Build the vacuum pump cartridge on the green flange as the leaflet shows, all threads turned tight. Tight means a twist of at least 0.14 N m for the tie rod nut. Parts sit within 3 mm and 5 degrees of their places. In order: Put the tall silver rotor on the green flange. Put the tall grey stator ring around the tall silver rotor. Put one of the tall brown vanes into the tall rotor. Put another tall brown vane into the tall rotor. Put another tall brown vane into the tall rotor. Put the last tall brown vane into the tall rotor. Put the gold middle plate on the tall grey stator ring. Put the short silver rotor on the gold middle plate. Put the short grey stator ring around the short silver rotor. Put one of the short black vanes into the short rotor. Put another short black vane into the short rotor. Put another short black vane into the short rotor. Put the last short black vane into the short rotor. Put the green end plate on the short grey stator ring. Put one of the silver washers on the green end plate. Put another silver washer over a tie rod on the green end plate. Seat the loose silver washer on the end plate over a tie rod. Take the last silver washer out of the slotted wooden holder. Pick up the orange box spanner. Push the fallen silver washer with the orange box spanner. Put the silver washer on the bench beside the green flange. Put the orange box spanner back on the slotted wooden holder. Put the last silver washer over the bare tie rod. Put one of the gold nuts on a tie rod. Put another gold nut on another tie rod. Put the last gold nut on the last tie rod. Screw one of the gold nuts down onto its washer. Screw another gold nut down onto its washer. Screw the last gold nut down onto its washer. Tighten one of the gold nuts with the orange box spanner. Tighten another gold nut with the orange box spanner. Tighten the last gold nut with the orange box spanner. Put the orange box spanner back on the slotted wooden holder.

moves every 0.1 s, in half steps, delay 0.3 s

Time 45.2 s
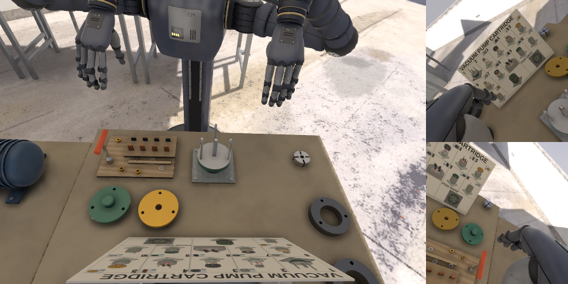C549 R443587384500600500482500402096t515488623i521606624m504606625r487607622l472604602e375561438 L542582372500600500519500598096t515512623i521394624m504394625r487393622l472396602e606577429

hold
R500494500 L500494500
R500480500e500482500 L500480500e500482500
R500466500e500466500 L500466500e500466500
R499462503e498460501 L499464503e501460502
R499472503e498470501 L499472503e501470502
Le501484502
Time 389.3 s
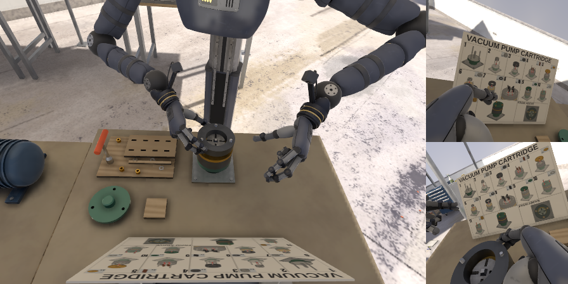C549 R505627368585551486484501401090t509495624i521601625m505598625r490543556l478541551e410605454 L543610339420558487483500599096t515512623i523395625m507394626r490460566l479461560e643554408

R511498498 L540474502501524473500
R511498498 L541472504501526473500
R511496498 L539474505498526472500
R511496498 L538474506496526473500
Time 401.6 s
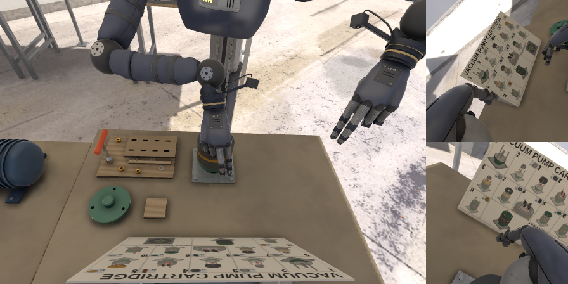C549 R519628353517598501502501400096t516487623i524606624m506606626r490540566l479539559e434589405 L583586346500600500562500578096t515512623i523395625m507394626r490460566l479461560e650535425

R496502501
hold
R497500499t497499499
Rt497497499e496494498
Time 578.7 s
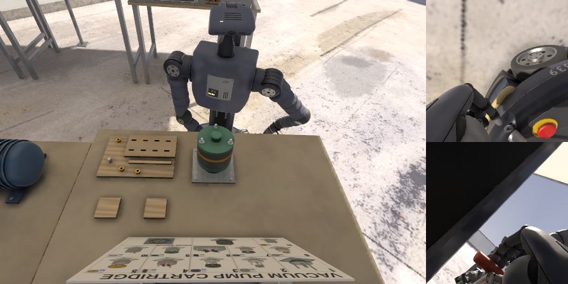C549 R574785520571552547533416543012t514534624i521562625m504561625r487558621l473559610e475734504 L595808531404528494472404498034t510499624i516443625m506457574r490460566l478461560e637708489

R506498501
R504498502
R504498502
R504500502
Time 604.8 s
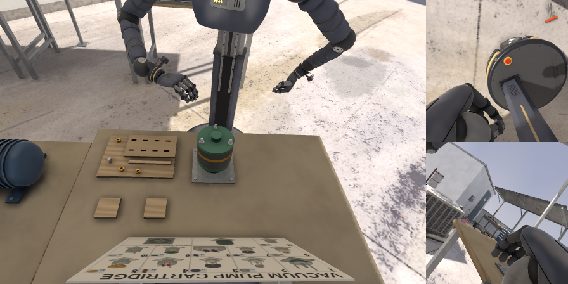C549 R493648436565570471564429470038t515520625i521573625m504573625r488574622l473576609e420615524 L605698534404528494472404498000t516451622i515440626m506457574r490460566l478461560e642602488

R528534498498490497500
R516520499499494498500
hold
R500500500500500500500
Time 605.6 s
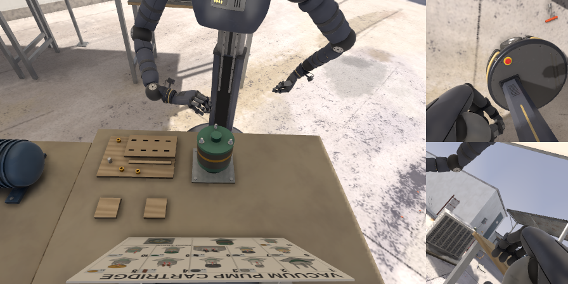C549 R505661437574564479562423483038t515520625i521573625m504573625r488574622l473576609e429623517 L605698534404528494472404498000t516451622i515440626m506457574r490460566l478461560e643602488

R500514500e499514498 L500514500e500514500
R497520499e500522500 L500520500e500522500
R498526501e500528500 L500526500e502528499
R500534500e500534500 L500534500e502534499
R500538500e500540500 L500538500e500538500
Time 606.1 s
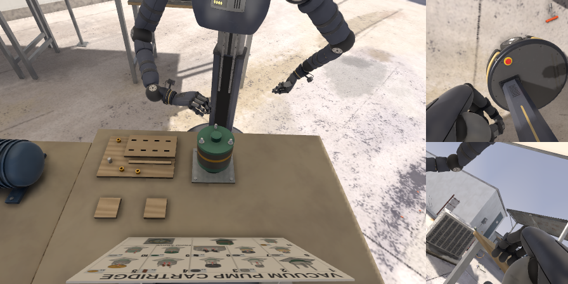C549 R504664437574564479562424483038t515520625i521573625m504573625r488574622l473576609e429626517 L605701534404528494472404498000t516451622i515440626m506457574r490460566l478461560e642605488

R500544500e502542499 L500544500e498542501
R500550500e503544498 L500550500e495546503
R500548500e503544498 L500548500e495546503
R500544500e502542499 L500544500e498544501
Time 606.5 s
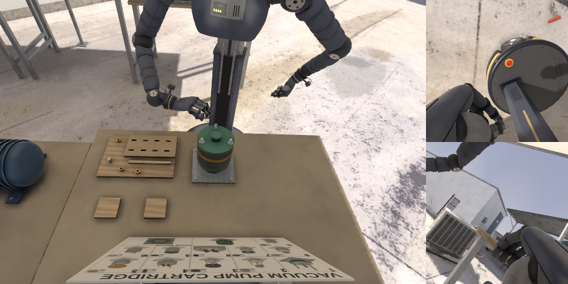C549 R504673437574564479562424483038t515520625i521573625m504573625r488574622l473576609e429634517 L605710534404528494472404498000t516451622i515440626m506457574r490460566l478461560e642613488

R500540500e500540500 L500540500e500540500
R500540500e500540500 L500540500e500540500
R500540500e500540500 L500540500e502540499
R500540500e500542500 L500540500e502540499
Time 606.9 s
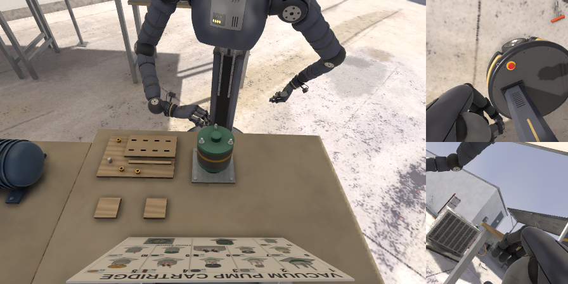C549 R504682437574564479562423483038t515520625i521573625m504573625r488574622l473576609e430643517 L605719534404528494472404498000t516451622i515440626m506457574r490460566l478461560e641623489

R500540500e500542500 L500540500e500540500
R500542500e500540500 L500542500e498542501
R500542500e499540498 L500540500e500540500
R500538500e499540498 L500538500e502538499
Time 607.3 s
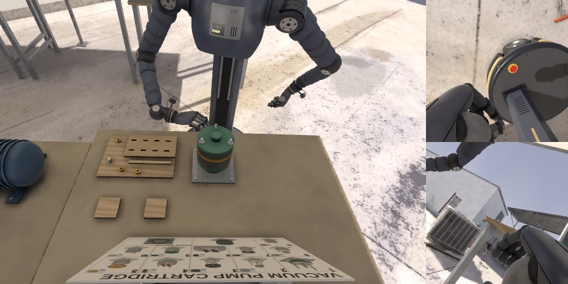C549 R505691437574564479562424483038t515520625i521573625m504573625r488574622l473576609e430652517 L605728534404528494472404498000t516451622i515440626m506457574r490460566l478461560e641632489

R498540501e500540500 L500540500e500540500
R498540501e500540500 L500542500e500540500
R500540500e500540500 L500540500e500540500
R500538500e500540500 L500538500e502538499
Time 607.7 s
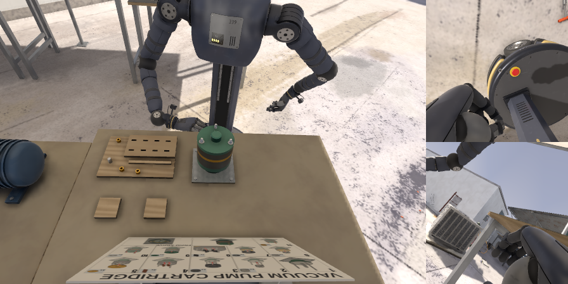C549 R505700437574564479562423483038t515520625i521573625m504573625r488574622l473576609e430661517 L605737534404528494472404498000t516451622i515440626m506457574r490460566l478461560e641641489

R500538500e500540500 L500538500e502538499
R500542500e502542499 L500542500e500542500
R500542500e501542497 L500542500e500542500
R500540500e499540498 L500540500e502540499
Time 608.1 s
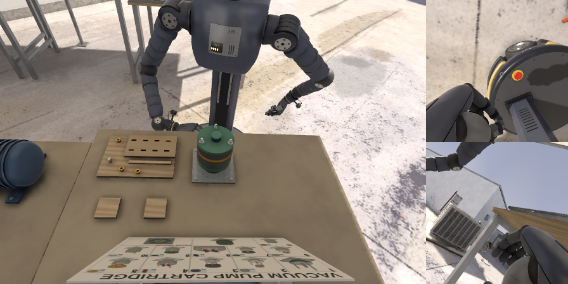C549 R504709437574564479562424483038t515520625i521573625m504573625r488574622l473576609e430670517 L605746534404528494472404498000t516451622i515440626m506457574r490460566l478461560e641650489

R499542498e499540498 L500540500e500542500
R500542500e502542499 L500540500e500542500
R500538500e500540500 L500540500e502540499
R500540500e500540500 L500542500e500540500
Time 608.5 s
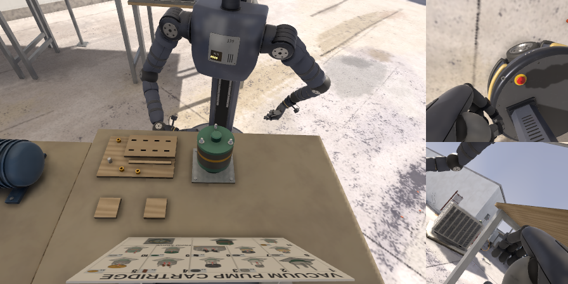C549 R504719437574564479562424483038t515520625i521573625m504573625r488574622l473576609e429679517 L605756534404528494472404498000t516451622i515440626m506457574r490460566l478461560e641659489

R500540500e500540500 L498540501e500540500
R500540500e500540500 L498540501e500540500
R500538500e500540500 L500538500e502538499
R500538500e500540500 L500538500e502540499
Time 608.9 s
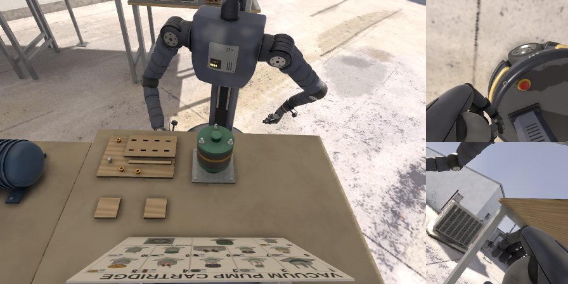C549 R504728437574564479562424483038t515520625i521573625m504573625r488574622l473576609e430688517 L605765534404528494472404498000t516451622i515440626m506457574r490460566l478461560e641668489

R500540500e500540500 L500540500e502540499
R500544500e500542500 L500542500e500542500
R500542500e500542500 L500540500e500542500
R500540500e500540500 L500540500e500540500
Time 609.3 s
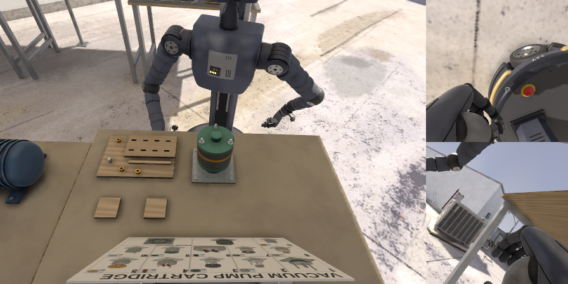C549 R505737437574564479562424483038t515520625i521573625m504573625r488574622l473576609e430697517 L605774534404528494472404498000t516451622i515440626m506457574r490460566l478461560e641677489

R500538500e500540500 L500540500e500540500
R500540500e500540500 L500542500e500542500
R500540500e500540500 L500540500e500540500
R500540500e500540500 L500540500e500540500
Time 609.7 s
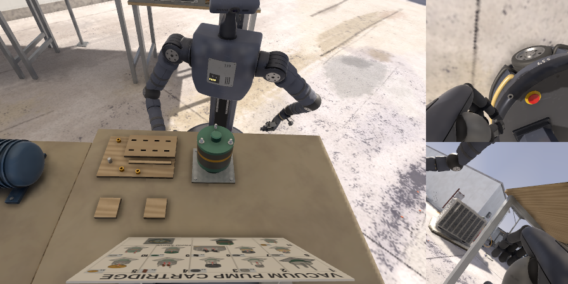C549 R505746437574564479562424483038t515520625i521573625m504573625r488574622l473576609e430706517 L605783534404528494472404498000t516451622i515440626m506457574r490460566l478461560e641686489

R500540500e500540500 L500538500e502540499
R500536500e497540499 L500536500e503538498
R500530500e494538502 L500530500e507534496
R498524501e496530501 L500524500e507526496
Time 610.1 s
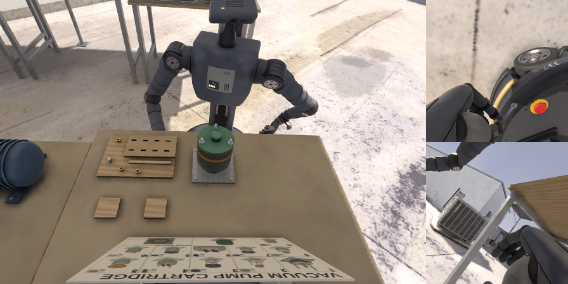C549 R505754437574564479562424483038t515520625i521573625m504573625r488574622l473576609e430715517 L605791534404528494472404498000t516451622i515440626m506457574r490460566l478461560e641695489

R498518501e498520501 L502518499e503518498
R500510500e502510499 L500512500e500510500
hold
hold
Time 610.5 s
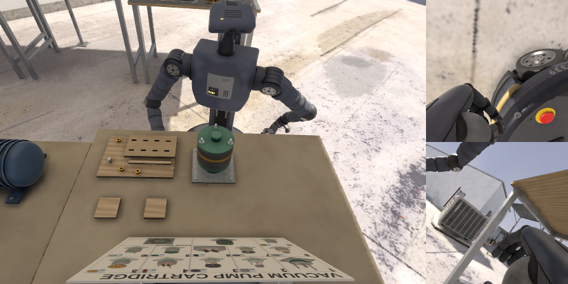C549 R504760437574565479562424483038t515520625i521573625m504573625r488574622l473576609e429722517 L605797534404528494472404498000t516451622i515440626m506457574r490460566l478461560e643701488

R500502500
hold
hold
hold
